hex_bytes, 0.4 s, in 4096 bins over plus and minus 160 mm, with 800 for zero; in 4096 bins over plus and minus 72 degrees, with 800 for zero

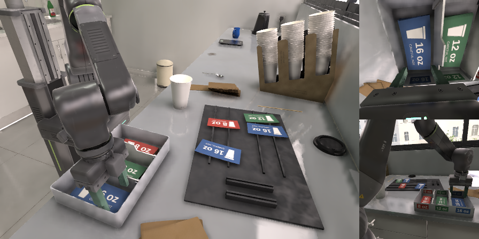R -133 403 297, 14 99 -5, 35 0 93, 64. Base. Camera 448, 2 55 83, 100 -4 0

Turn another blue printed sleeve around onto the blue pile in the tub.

7378785478028098006B5800800800
